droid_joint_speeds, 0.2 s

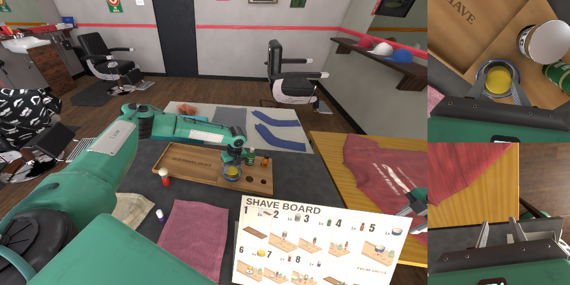R joints 102 55 -124 85 -81 66 -87, 630 -437 138, 0 0 -100, -92 -39 0, 45. L joints 82 34 -105 85 85 -70 100, 637 189 64, 0 0 -100, 73 -68 0, 54. Torso joints 698. Base. Head 27 41. Camera 132 37 697, 67 34 -66, 45 -89 0

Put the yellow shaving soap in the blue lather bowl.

[0.00, 0.00, 0.00, 0.00, 0.00, 0.00, 0.00, 0.59, -0.04, -0.02, 0.00, -0.03, -0.02, 0.03, -0.01, 0.60, 0.000, 0.000, 0.000, 0.00, 0.00, 0.00]
